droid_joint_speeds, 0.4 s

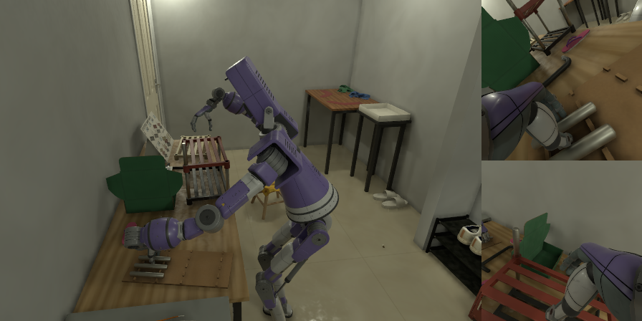R joints 72 74 -15 99 98 -84 7, 473 -349 370, -8 29 -95, 95 32 1, 71, tips 15 4 125, 21 90 125, 4 90 125, -12 90 121. L joints 74 34 -33 41 84 -86 -99, 544 307 23, 0 0 -100, -4 100 0, 30, tips 15 -24 125, 21 -70 125, 4 -69 125, -12 -70 121. Torso joints 430. Base. Camera 43 1238 955, 12 -89 -43, -99 -13 -1

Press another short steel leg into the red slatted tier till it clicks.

[0.00, 0.00, 0.00, 0.00, 0.00, 0.00, 0.00, 0.26, 0.000, 0.000, 0.000, 0.000, 0.000, 0.000, 0.000, 0.000, 0.000, 0.000, 0.000, 0.000, 0.00, 0.00, 0.00, 0.00, 0.00, 0.00, 0.00, 0.82, 0.000, -0.012, 0.000, 0.000, 0.013, 0.000, 0.000, 0.017, 0.000, 0.000, 0.014, 0.000, 0.000, 0.000, 0.000, 0.000]
